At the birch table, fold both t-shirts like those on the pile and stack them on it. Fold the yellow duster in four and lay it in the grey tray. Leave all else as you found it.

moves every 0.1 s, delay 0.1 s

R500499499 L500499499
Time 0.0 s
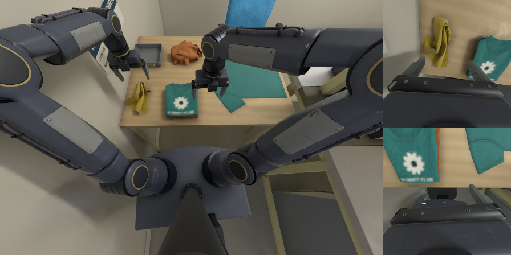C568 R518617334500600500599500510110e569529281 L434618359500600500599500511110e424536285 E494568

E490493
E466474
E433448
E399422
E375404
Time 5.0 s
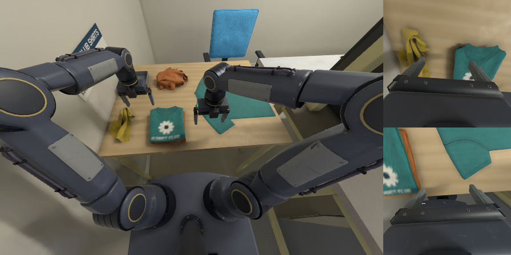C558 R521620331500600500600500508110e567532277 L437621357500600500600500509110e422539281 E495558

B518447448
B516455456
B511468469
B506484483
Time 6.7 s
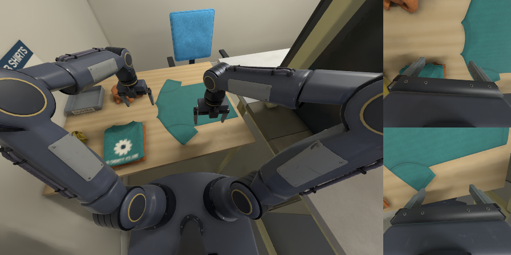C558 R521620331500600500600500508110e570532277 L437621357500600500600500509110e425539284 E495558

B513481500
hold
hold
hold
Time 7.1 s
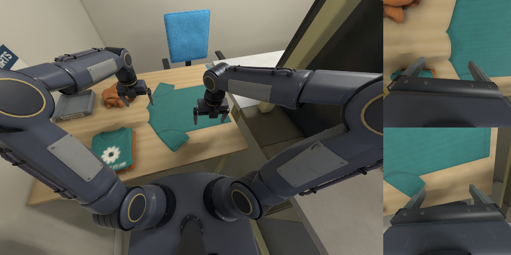C558 R520620330500600500600500509110e570532277 L437621357500600500600500509110e424539283 E495558

hold
R502500500500499500497 L502500499500501500497
R505499502500496500500 L505499494500503500500
R510499504500492500500 L511499490500506500491
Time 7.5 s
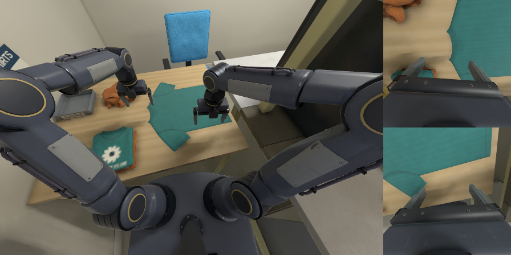C558 R520620331500600500600500509110e570532277 L437621357500600500600500509110e425539283 E495558

R515500507500487500500 L517499485500510500500
R518500509500483500488 L521500481500513500495
R519500510500482500500 L523500479500514500500
R520500510501481500495 L523500479500515500494
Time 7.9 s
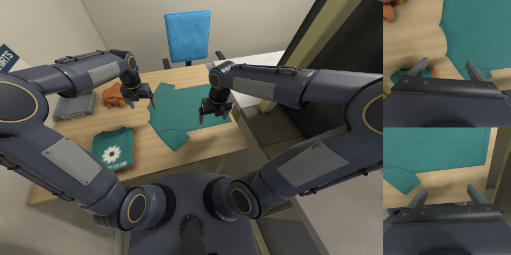C558 R526620333500600500597500526096e571533277 L443621352500600500600500496096e425537280 E495558

R519501510501481500500 L522500479500515500500
R517501510500482500494 L520500479500515500495
R517502509500482500500 L520501480500515500500
R516502508500481500495 L520501481500514500494
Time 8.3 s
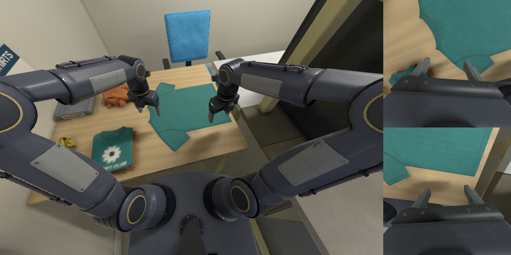C558 R534620338500600500586500551085e573533277 L452621344500600500597500475085e426535275 E495558

R515502508500481500500 L519501481500514500500
R514502508500482500494 L519502480500514500495
R514502508501482500500 L518503480500515500500
R513503507501481500495 L518502481500515499494
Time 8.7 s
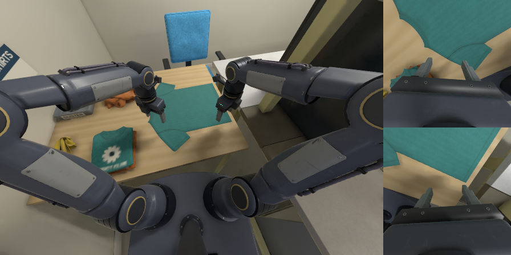C558 R541622342500600499567501574074e574534278 L461623335499600500588501453074e426534271 E495558

R512503507500481499500 L516502482499514499500
R512503507500482499494 L516503481499514500494
R511504506500482500500 L515504482500514500500
R510505505501481500494 L515504481500515500495
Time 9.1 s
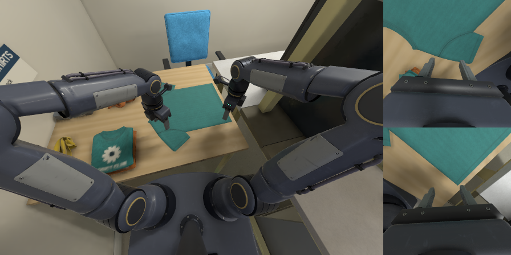C558 R546623346500600500545500589063e575534280 L468624328500600500576500436062e426533269 E495558

R509505506501481500500 L514504482500514500500
R509505506500482500495 L514504482500514500494
R508505505500482500500 L514505482500514500500
R507506505500482500494 L513505482500515500495
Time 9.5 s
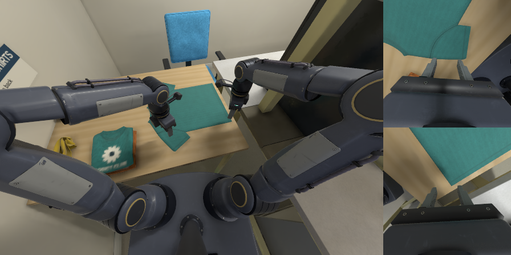C558 R550626348500600500520500598052e576535282 L474626320500600500562500421051e427533268 E495558

R507506504500482500500 L512506483500515500500
R506508504500481500495 L512508482500515500494
R505514504501481500500 L512514482500516500500
R504521503501482500497 L511520483500516499500
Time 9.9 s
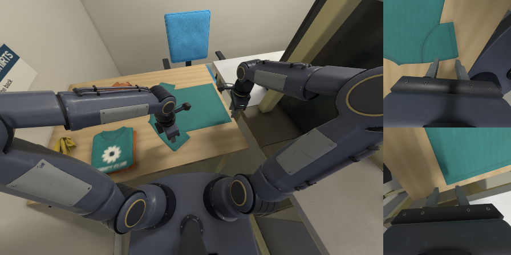C558 R552628350500600499497501600041e577536284 L479629314499600500546501411040e427533269 E495558

R503522502500486500500 L508521487499514499500
R502518501500490500500 L504518491499510500500
R501510500 L502510495500506500500
L500503497501502500497
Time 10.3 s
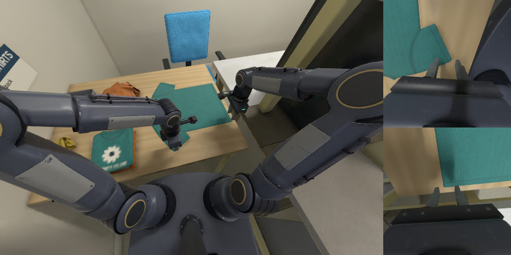C558 R553637352500600499476500597038e577538288 L482637309500600500528500404040e429533273 E495558

L500499499501500500497
L500500499500500500497
R500499500500499500500 L500500499500500500497
hold
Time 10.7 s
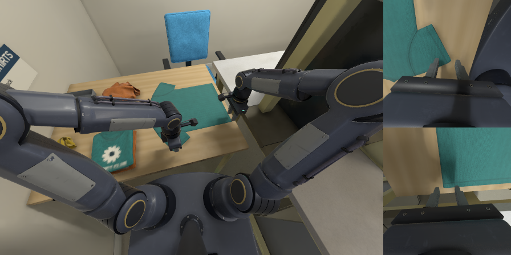C558 R553638352500600500475500597038e577538289 L482638309499600500526500403040e430533273 E495558

hold
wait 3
R499499498 L499499499
hold
hold
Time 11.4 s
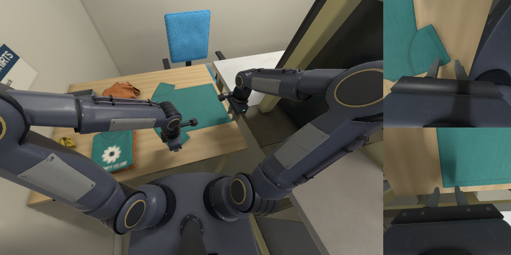C558 R553638352500600500474500596038e577538289 L482638309499600500526500403037e430533273 E495558

hold
R498502499 L498503499
R497505499 L497506498
R496509498 L496510498
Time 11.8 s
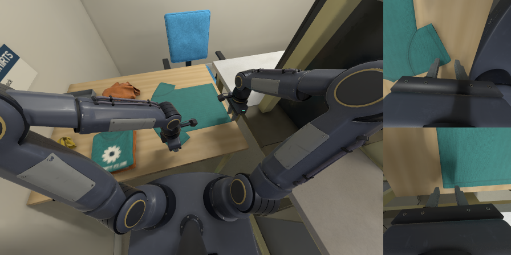C558 R553638351500600500474500596038e577538289 L482638309500600500526500403037e430533273 E495558

R496512498 L496512498
R497514499 L497514498
R498514499 L498514498
R499511499 L499511499
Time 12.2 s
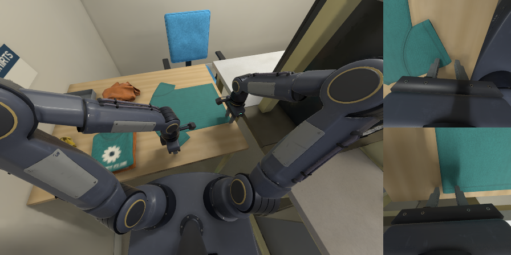C558 R552644351500600500474500596038e577540292 L481644308499600500526500403037e430534275 E495558

R499508499 L500507500
L500503499
R500502499
hold
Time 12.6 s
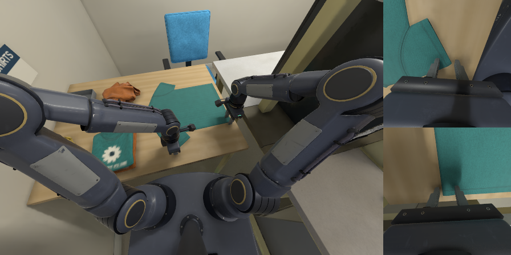C558 R552646351500600500474500596038e577540294 L481646308499600501526501403037e431535278 E495558

hold
R499502500500500500496 L499502501499500500496
R499501502500500500491 L499502502499500500491
R499501503 L499502502
R499501503499500500488 L499502502499500499486
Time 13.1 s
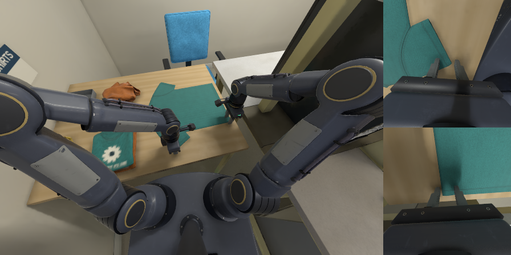C558 R551646352500600501474499596029e577540294 L480646309499600500526501403037e431535278 E495558

R499501502 L498502502
R499501501499500500495 L499502501499500500494
R499501501 L499502502
R499501501500500500496 L499502502500500500497
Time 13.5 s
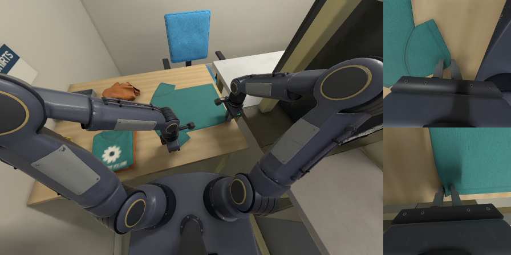C558 R551646353500600500474500597018e576541295 L480646310500600500526500403017e431535279 E495558

R499501502 L498502502
R499501502 L498502502
hold
L499502500
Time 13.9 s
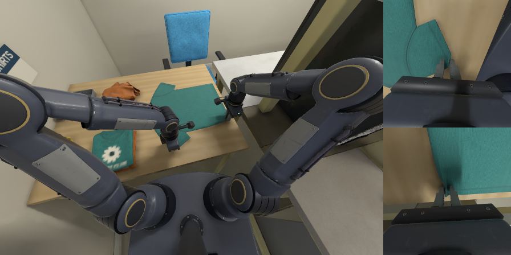C558 R551646354500600500474500597014e576541296 L480646311500600500526500403014e431535279 E495558

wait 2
R499501502500500500493 L499502502500500500493
R498501504500500500493 L498502504500500500493
R498501503500500500493 L498502503500500500493
hold
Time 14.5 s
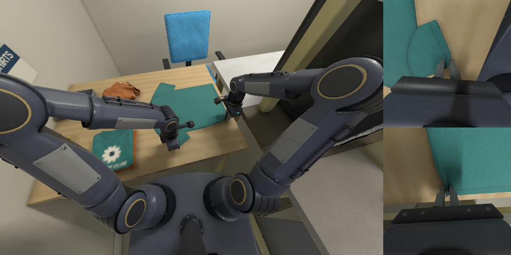C558 R551646355500600500474500597005e576542297 L480646312500600500526500403014e431535279 E495558

hold
R500501499 L499502499499500500495
hold
hold
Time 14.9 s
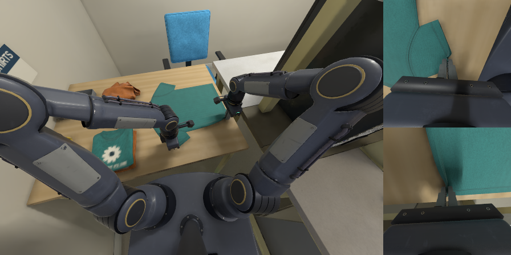C558 R550646355500600500474500596005e576542297 L479646313500600500526500403002e431535279 E495558

R500497497 L500497496
R500493493 L500493492
R501491487 L501490486
R502491481 L502489481
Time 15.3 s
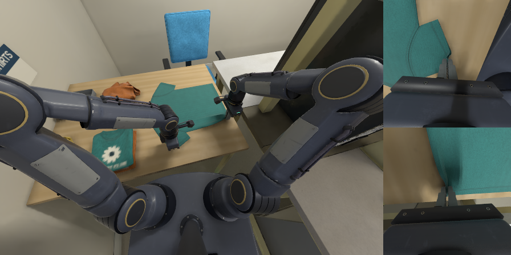C558 R551645354500600500474500597005e576541295 L479644311500600500526500403002e430535277 E495558

R503493478 L502491478
R503496476 L503494476
R503498475 L503497476
R503499475 L504498475
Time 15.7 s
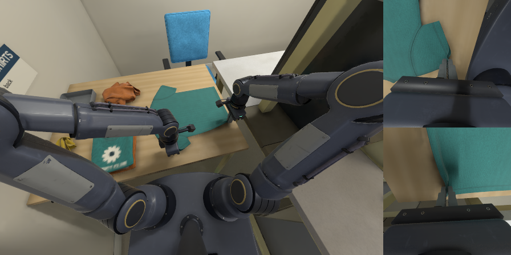C558 R552642346500600500474499597005e577538287 L480641303500600500526500403002e429533271 E495558

R504499476 L504498475
R504499476 L503499476
R504499475 L503499476
R504499476 L503499476
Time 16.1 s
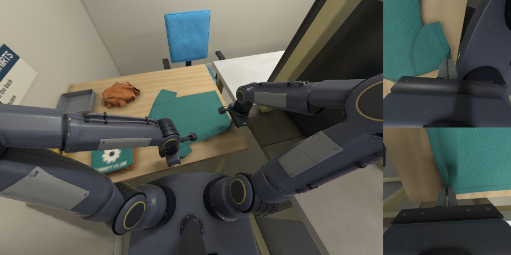C558 R553642336500600500474499597005e578535279 L482640293500600500526500403002e428532266 E495558

R503499481 L503499480
R502499486 L503500486
L501500493
R500500497
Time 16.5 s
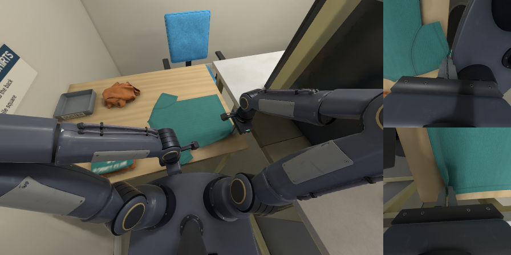C558 R555642329500600500474499597005e578534272 L483640286500600500526500403002e428531263 E495558

hold
L500500499
hold
L500498499
R500497500 L500493499
R500496500 L500489500
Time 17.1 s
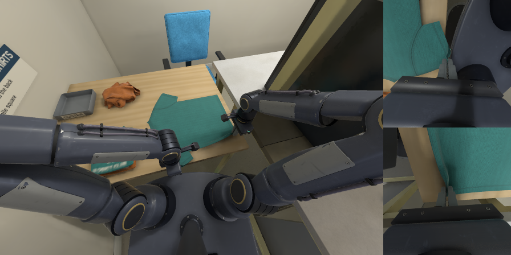C558 R555642328500600500474500597005e578534272 L484640285500600500526500403002e428531262 E495558

R499495499 L499487501
R499495499 L499485502
R500494500 L499484503
R500494501 L499483505
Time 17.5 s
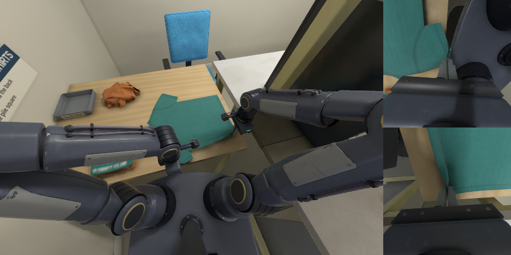C558 R555640328500600500474500597005e578534271 L483635286500600500526500403002e426531258 E495558

R499494502 L498483507
R499495503499500500500 L497482508
R499494503497500499500 L497481510498500500500
R499494503496500499500 L496481513496500500500
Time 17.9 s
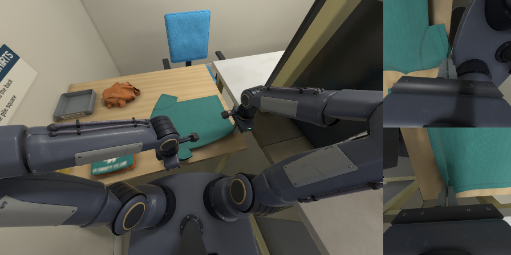C558 R554638329500600500474500597005e578534270 L483628289500600500526500403002e423532254 E495558

R498494504495500498500 L496482516495500499500
R498495505495500498500 L495482518495500499500
R498495506494500498500 L494483520494500499500
R498494507494500499500 L494484522494500498500
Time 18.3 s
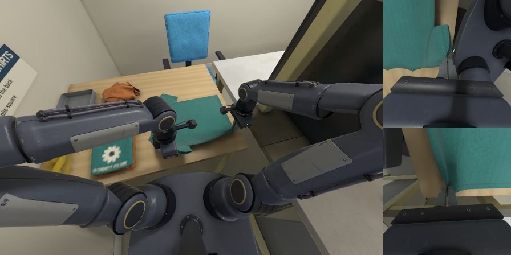C558 R554636331502600493474507596005e578534275 L481620295502600493526493404002e423532255 E495558

R498495507494500499500 L494487524494500498500
R498496507495500499500 L494488526495500499500
R498497508494500498500 L493490529494500499500
R497497509494500498500 L492492530494500499500
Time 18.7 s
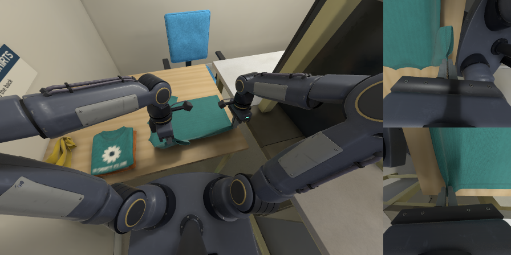C558 R553634335504599484474517595005e577536283 L478614307504599484526483405002e425532264 E495558

R497498510494500498500 L492495531494500498500
R497499509494500498500 L492497531494500498500
R498500509494500498500 L492500531494500498500
R498500509494500499500 L492503531495500499500
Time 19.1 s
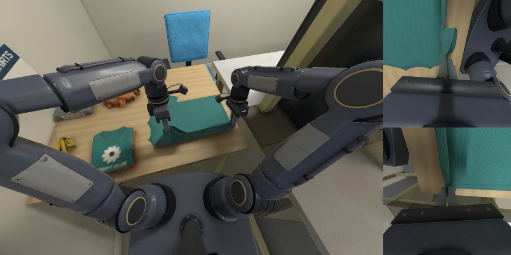C558 R552633338506597476475525594005e576538290 L475612318506597476525475407002e426534272 E495558

R498501509494500499500 L492506531495500499500
R497502508494500498500 L493508529494500498500
R497503508494500498500 L493511528494500498500
R498503508495500498500 L493513526494500499500
